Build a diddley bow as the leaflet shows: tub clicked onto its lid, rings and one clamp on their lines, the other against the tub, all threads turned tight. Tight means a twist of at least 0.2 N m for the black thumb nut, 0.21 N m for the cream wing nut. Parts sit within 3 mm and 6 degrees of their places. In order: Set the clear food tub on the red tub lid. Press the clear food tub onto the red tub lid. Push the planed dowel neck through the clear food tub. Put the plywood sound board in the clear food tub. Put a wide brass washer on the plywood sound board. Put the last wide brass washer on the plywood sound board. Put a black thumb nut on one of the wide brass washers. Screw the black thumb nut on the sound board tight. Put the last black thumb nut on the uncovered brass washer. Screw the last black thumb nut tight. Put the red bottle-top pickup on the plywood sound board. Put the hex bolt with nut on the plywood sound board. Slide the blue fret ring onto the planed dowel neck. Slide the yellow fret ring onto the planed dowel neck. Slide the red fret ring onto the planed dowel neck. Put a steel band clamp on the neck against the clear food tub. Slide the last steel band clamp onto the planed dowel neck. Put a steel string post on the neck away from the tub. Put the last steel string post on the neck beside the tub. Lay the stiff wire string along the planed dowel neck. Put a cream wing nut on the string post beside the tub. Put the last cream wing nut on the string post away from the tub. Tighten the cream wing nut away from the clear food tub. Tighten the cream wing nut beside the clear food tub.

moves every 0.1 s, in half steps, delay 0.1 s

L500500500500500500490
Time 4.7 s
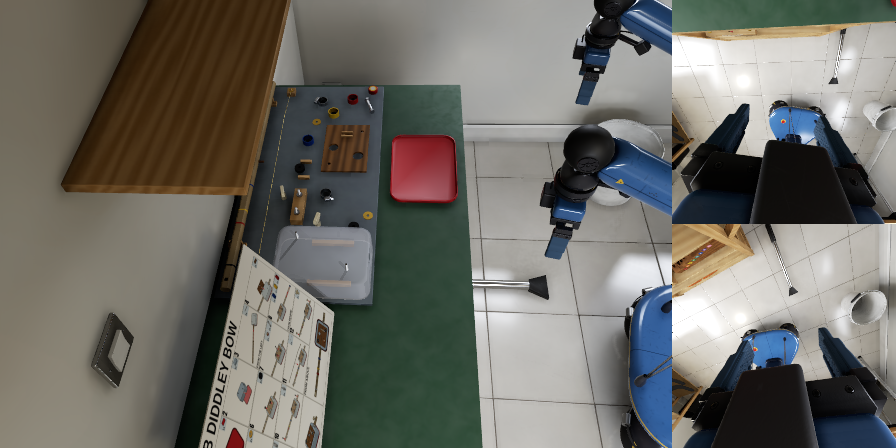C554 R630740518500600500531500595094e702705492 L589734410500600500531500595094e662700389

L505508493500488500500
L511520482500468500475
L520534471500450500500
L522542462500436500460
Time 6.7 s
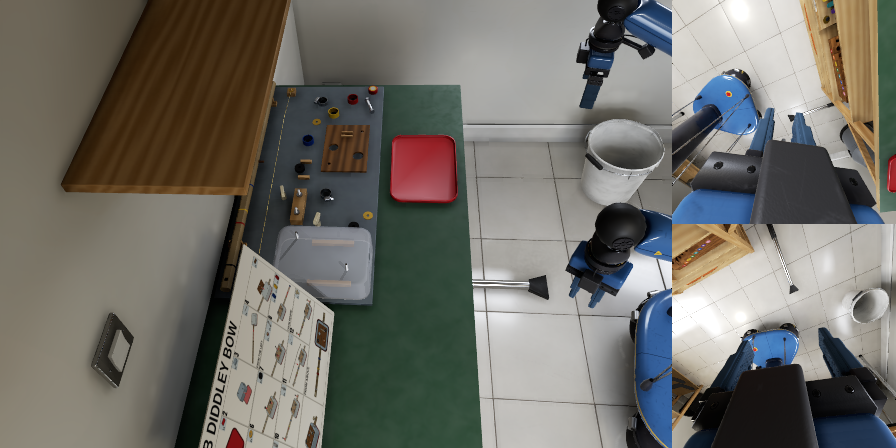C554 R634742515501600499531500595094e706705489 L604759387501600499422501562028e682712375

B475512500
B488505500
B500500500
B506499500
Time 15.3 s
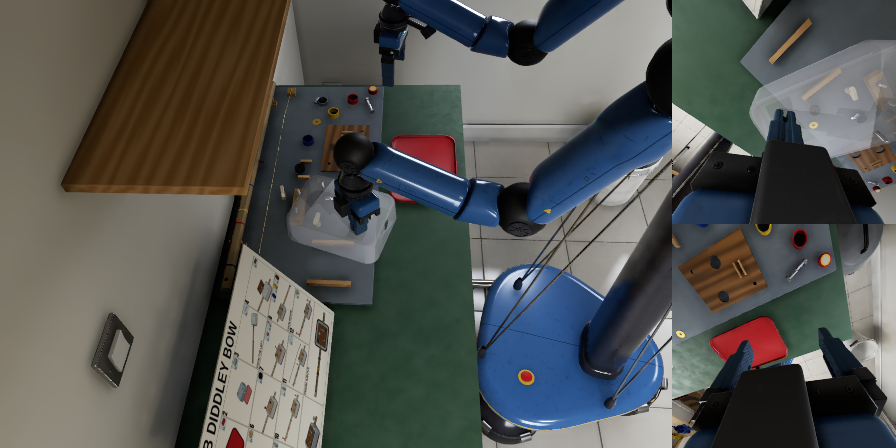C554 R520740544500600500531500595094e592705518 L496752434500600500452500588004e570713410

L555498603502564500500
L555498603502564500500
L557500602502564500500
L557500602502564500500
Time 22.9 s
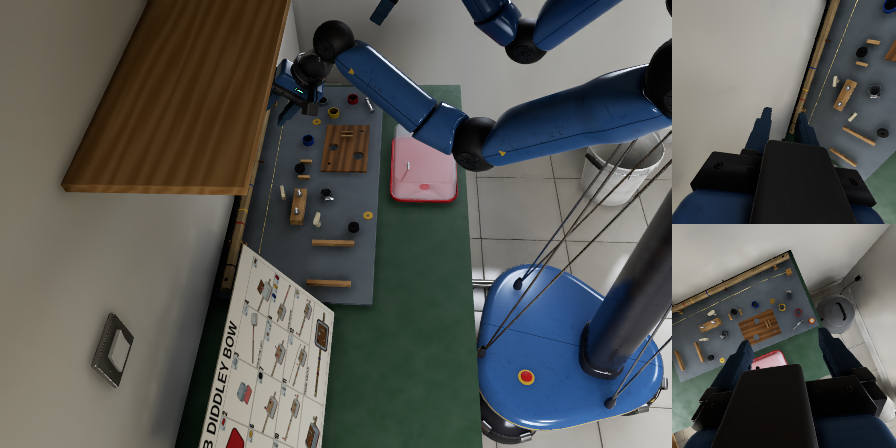C554 R512696548452586516531499595094e591705519 L448706473436576507576565493035e549692432

hold
L500500502500500502500
hold
hold
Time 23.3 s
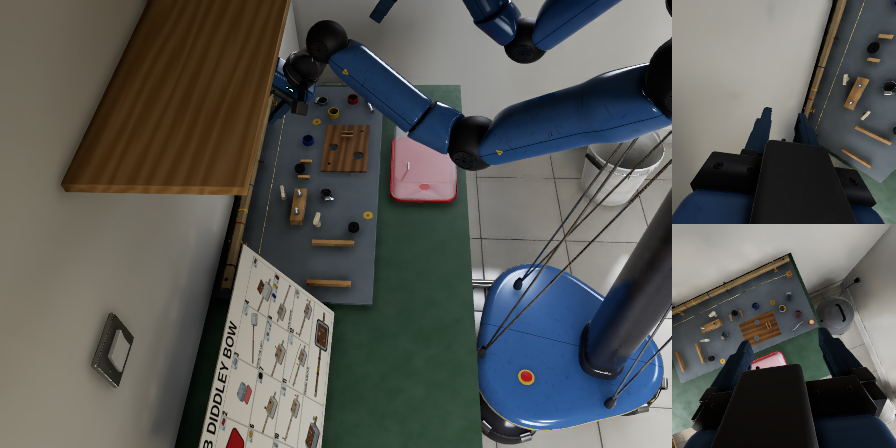C554 R512696548452586516531499595094e591705519 L447705473435575507575566492035e549692432

R500500500
R500504500 L502504498
R500512500e500514500 L502512500e500514500
R500522500e500524500 L500522500e498524500
R500528500e498532500 L500530500e498532500
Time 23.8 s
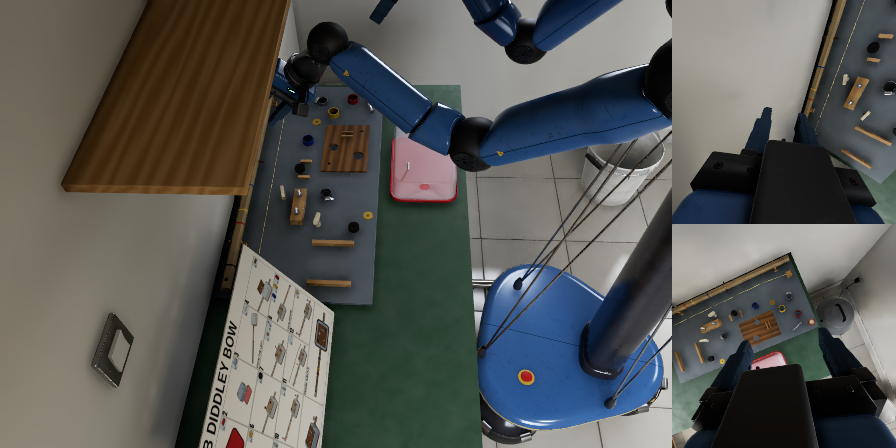C554 R513698548452586516531499595094e591707519 L447707473435575507575566492035e549695432

R500536500e500538500 L500536500e500536500
R500544500e504544499 L500544500e502542500
R500550500e508546499 L500552500e502544500
R500546500e504544499 L502546500e502542500
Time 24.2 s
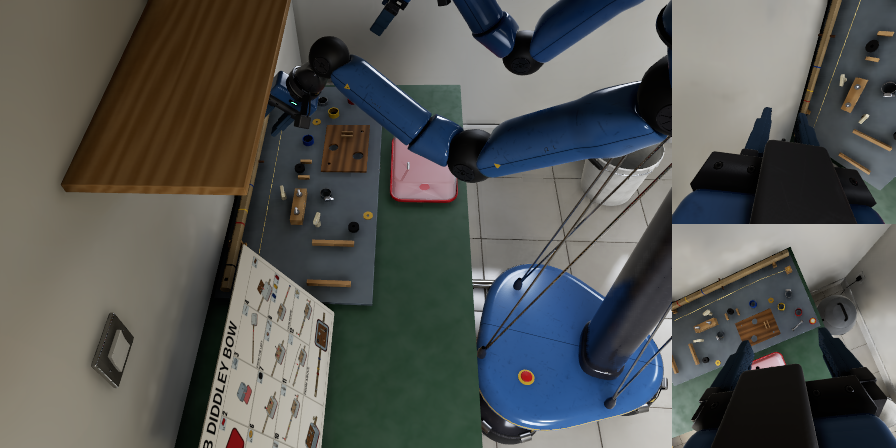C554 R512707548452586516531499595094e592717519 L447716473435576507575566492035e549704432

R502542500e502542500 L502540500e500540500
R502540500e502542500 L500540500e500540500
R502540500e502542500 L500542500e500540500
R500538500e500540500 L500538500e500538500
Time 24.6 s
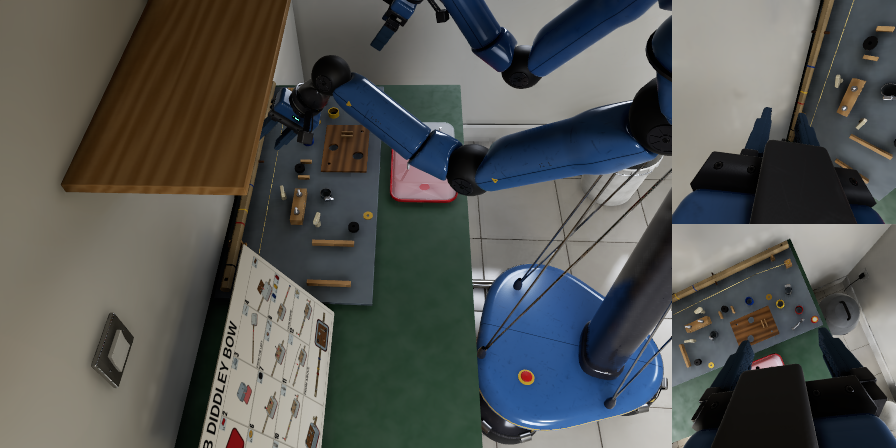C554 R512717548452586516531499595094e592726519 L447726473435575507575566492035e549713431

R500536500e500538500 L500534500e498538500
R500538498e500540500 L502536500e500538500
R500538498e500540500 L502538500e500540500
R502538500e500540502 L500538500e498540500
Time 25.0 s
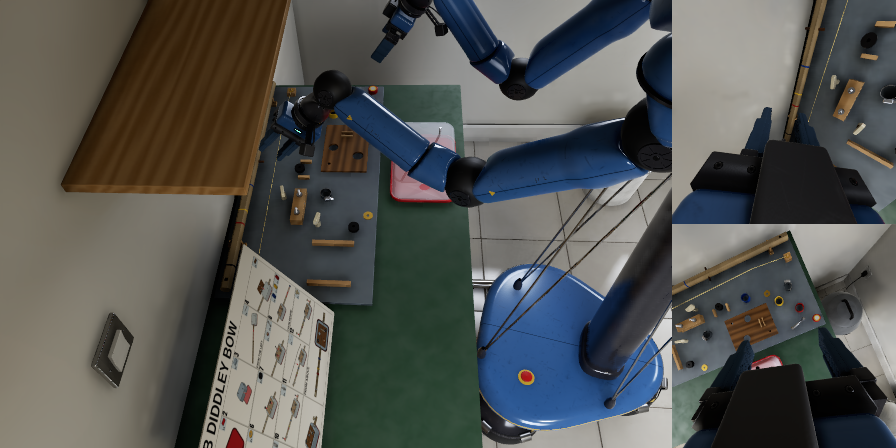C554 R512726548452586516531499595094e592734519 L447735473435576507575566492035e550722431

R502538500e500542502 L500538500e498540500
R500542500e502542500 L500542500e500542500
R500540500e500540500 L500540500e500540500
R500540500e502540500 L500540500e500540500
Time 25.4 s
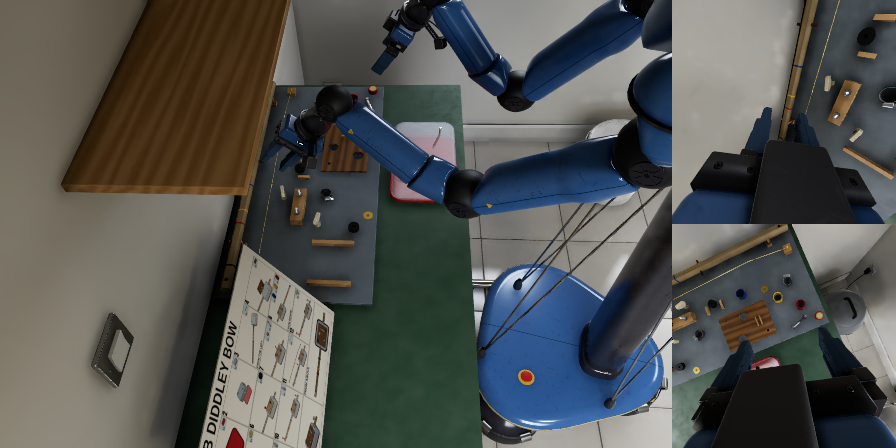C554 R512735548452586516531499595094e592744519 L447744473435576507575566492035e549731431

R500536500e500540502 L502536500e500540500
R502538500e500540502 L502538500e500540500
R502538500e500540500 L500538500e500540500
R500542500e502542500 L500542500e500540500
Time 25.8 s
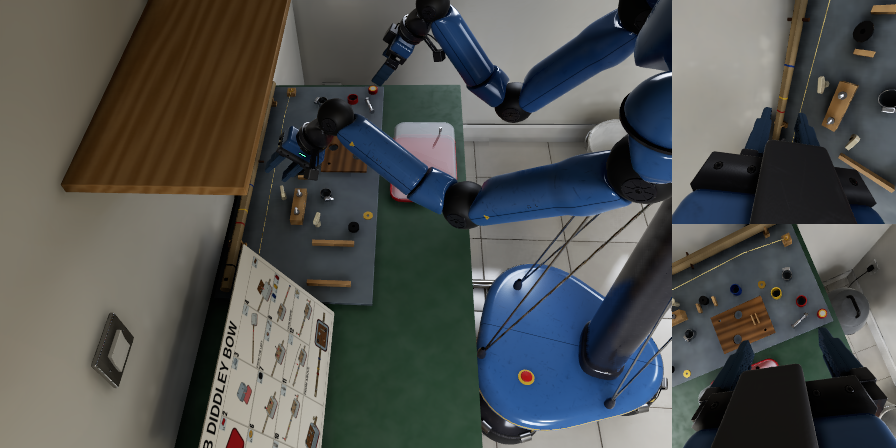C554 R513743548452586516531499595094e592752519 L447752473435575507575566492035e549740432

R500538500e500540500 L500538500e500540500
R500538500e500540500 L500538500e500540500
R500538500e500540500 L500538500e500540500
R500540500e502540500 L502540498e500540500
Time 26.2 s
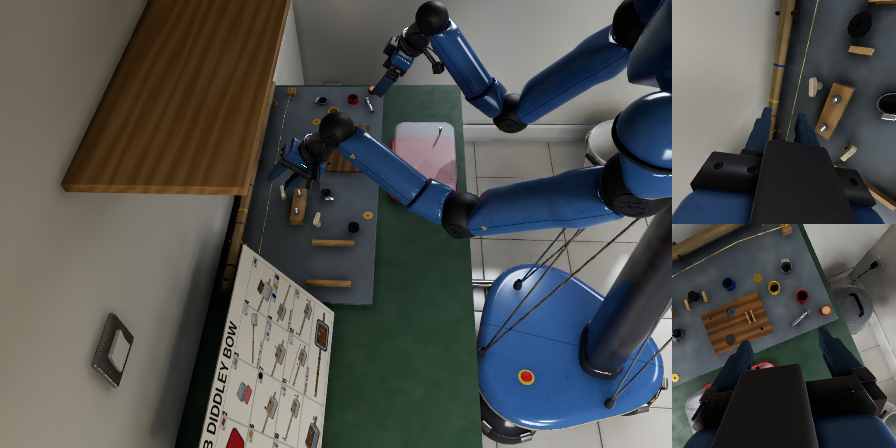C554 R512752548452586516531499595094e592761519 L447761473435575507575566492035e549748432

R500536500e500538500 L502536498e500538500
R502532500e498538502 L500532500e498536500
R502526500e494536503 L500526500e496534503
R500518500e494524503 L500518500e496526503
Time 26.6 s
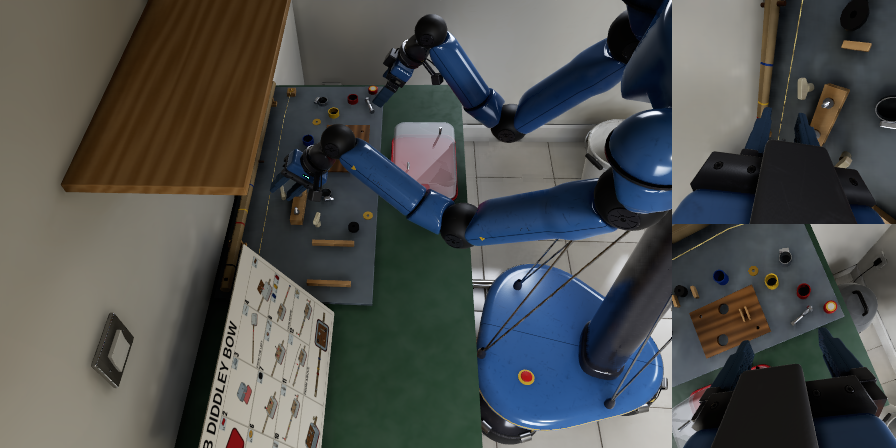C554 R512760548452586516531499595094e592768519 L447768473435575507575566492035e549755431

R500508500 L500508500
hold
hold
hold
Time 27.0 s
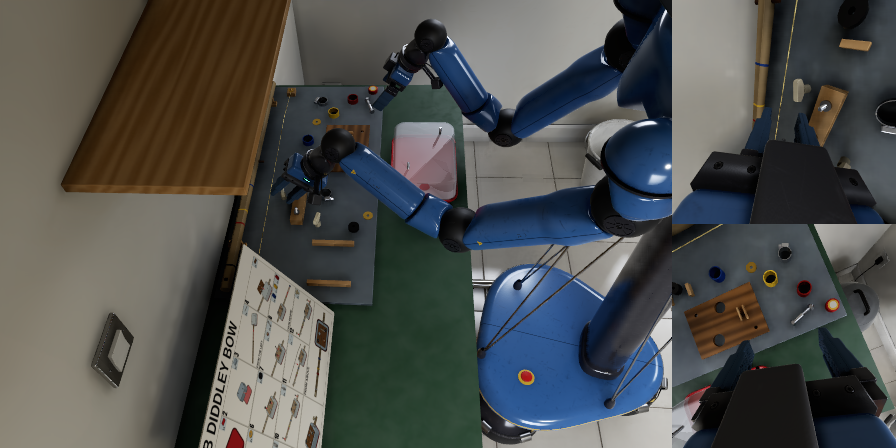C554 R512762548452586516531499595094e591771519 L447771473435575507575566492035e549758432

hold
L498498500
L478482501
L454466505
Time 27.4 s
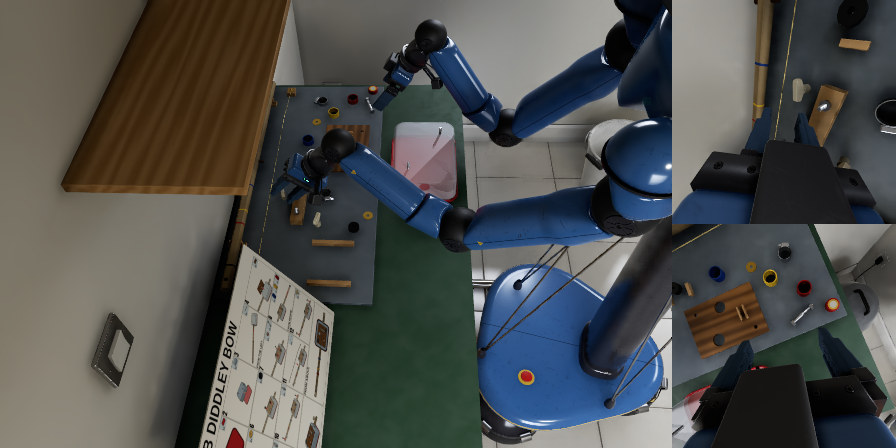C554 R512762548452586516531499595094e591771519 L447771473435575507575566492035e549758432

L430474507
L414492507
L418512507
L434530506500500500500
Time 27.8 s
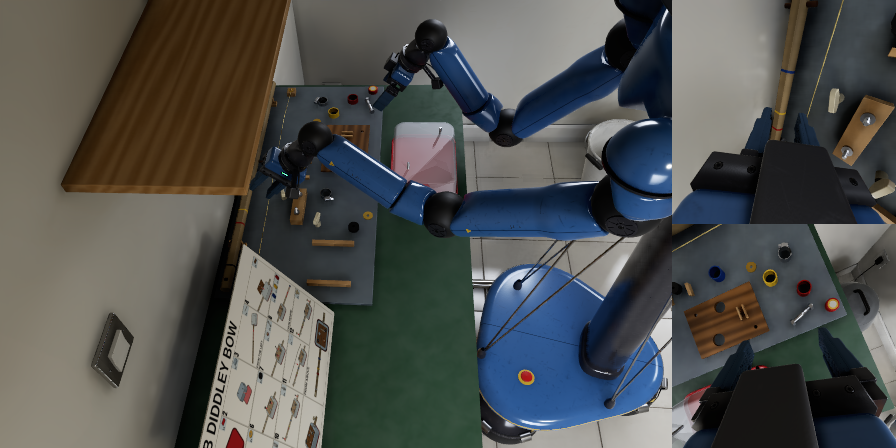C554 R513762548452586516531499595094e591771519 L430766475435576507575565492035e536740435

L460532502
L484516501
hold
hold
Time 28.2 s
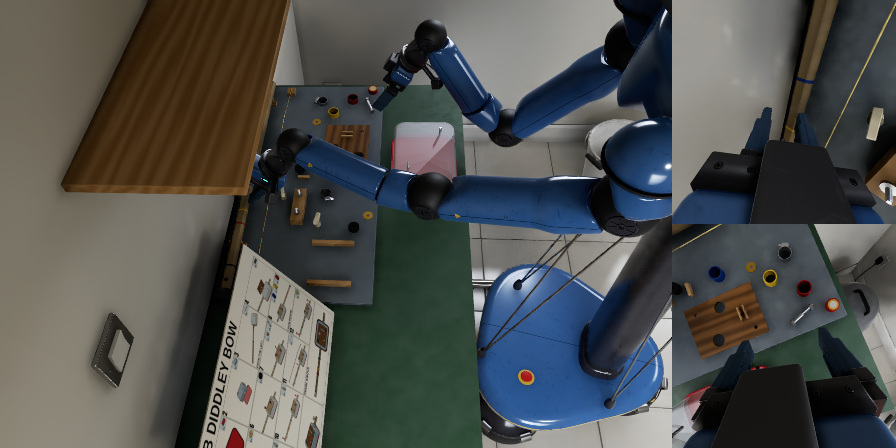C554 R512762548452586516531499595094e591771519 L423771475435576507575565492035e532732435

hold
hold
L500516502500498500496
L498530502
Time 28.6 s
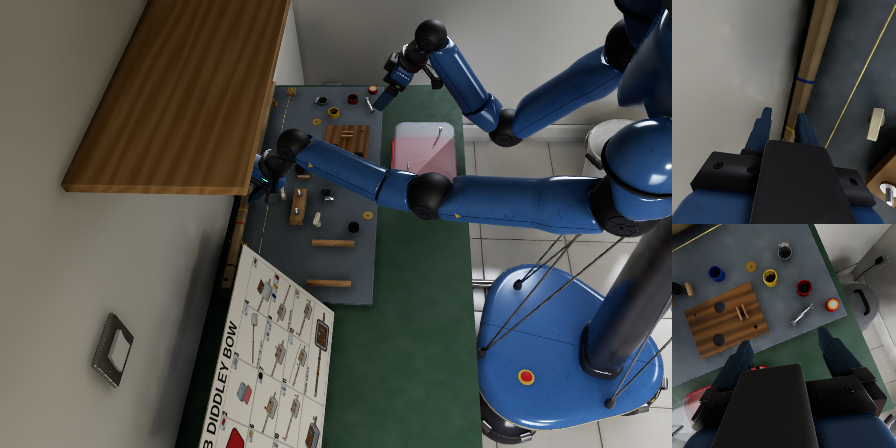C554 R512762548452586516531499595094e591771519 L423772475435576507575565493035e532732435

L498530500498498500500
L500522500
L500518500
L500518500
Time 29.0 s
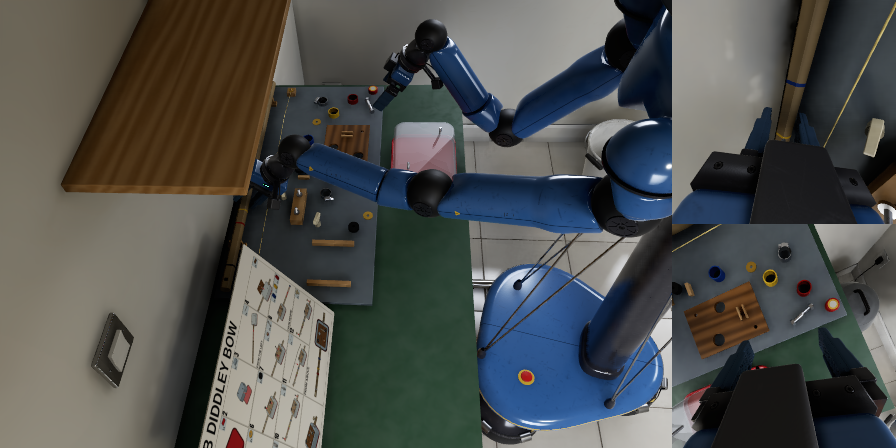C554 R513762548452586516531499595094e591771519 L422779475435576505575565493035e532731436

L500510500
hold
hold
L500498500500500500481
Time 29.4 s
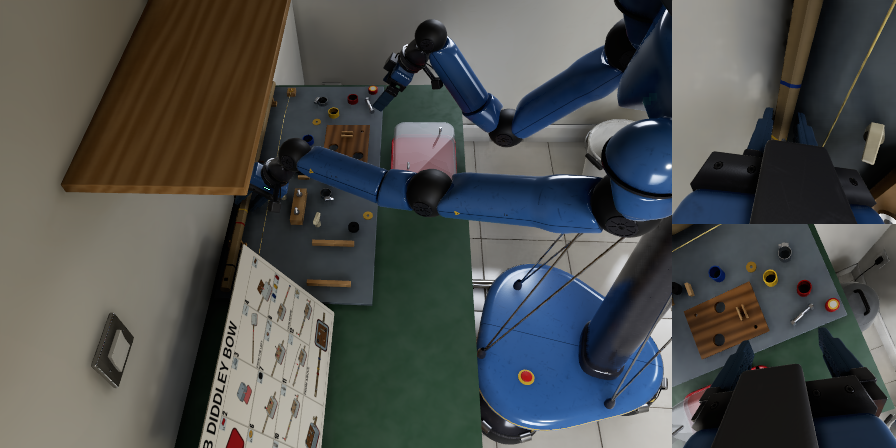C554 R513762548452586516531499595094e591771519 L422780475435576505575565493031e532731436

hold
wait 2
L500498500
L500486500
L500470500
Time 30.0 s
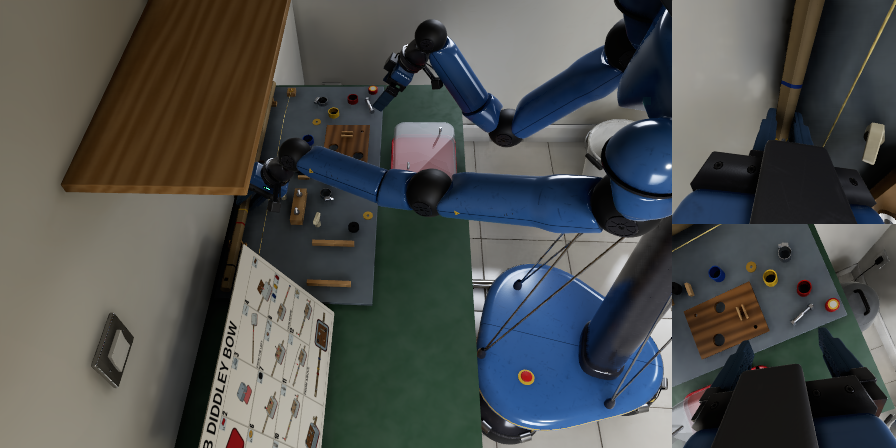C554 R512762548452586516531499595094e591771519 L422780475435576505576565493023e532731436

L500462500
L502466500
L502478500
hold
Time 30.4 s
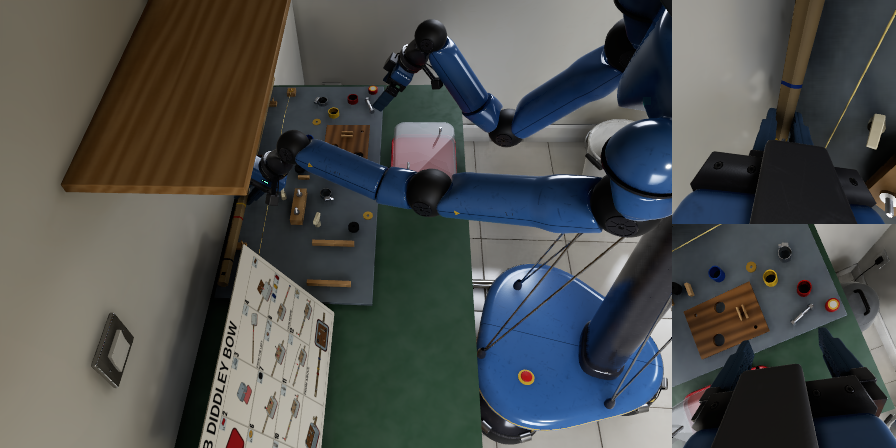C554 R512762548452586516531499595094e591771519 L422773475435576505575565493023e532731436

L500498500502500502500
hold
hold
R500498500 L500498500
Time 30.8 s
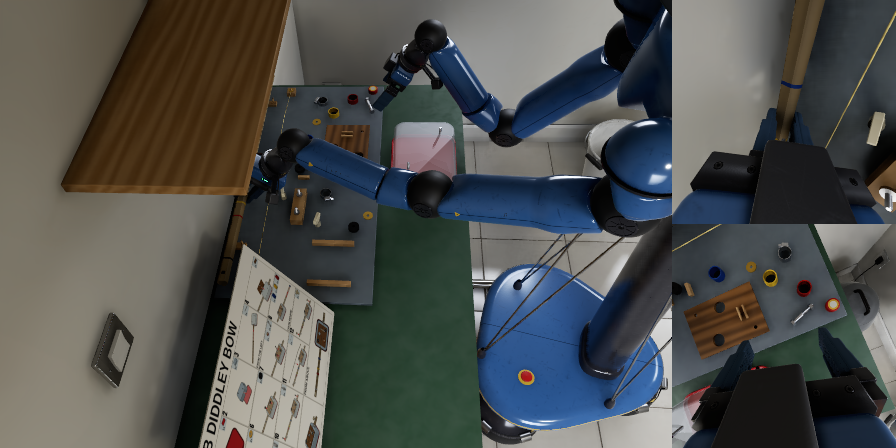C554 R512762548452586516531499595094e591771519 L422773475435575505575566493023e532732436

R500494500 L500494500
R500486500e500488500 L500486500e500486500
R502478500e502478500 L500476500e500476500
R502468498e504470499 L502466500e500468500
